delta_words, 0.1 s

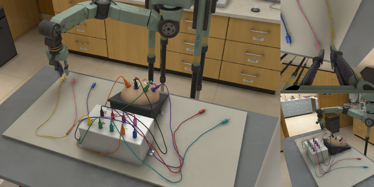R -376 820 1214, 3 98 18, -99 1 11, 18. Base. Camera 896, -1 62 79, 100 2 0

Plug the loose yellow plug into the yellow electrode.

R left 14 down 11 away 7 tipleft 1 open 1 B500500500
